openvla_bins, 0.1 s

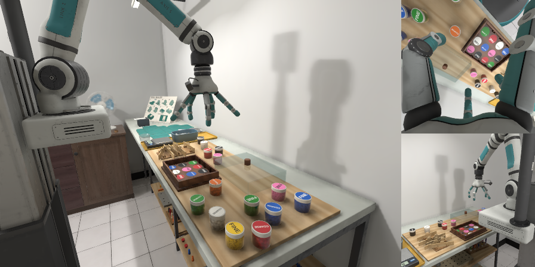R 14 -55 701, 4 97 25, -16 -24 96, 130, tips 0 -74 147, 113 -37 129, 43 59 147, -43 59 147, -113 -37 129. Base. Camera 1264, -4 -97 -25

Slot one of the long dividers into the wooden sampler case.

121 129 147 129 143 131 184 128 130 128 128 128 128 126 126 128 130 126 128 128 128 128 128 128 128
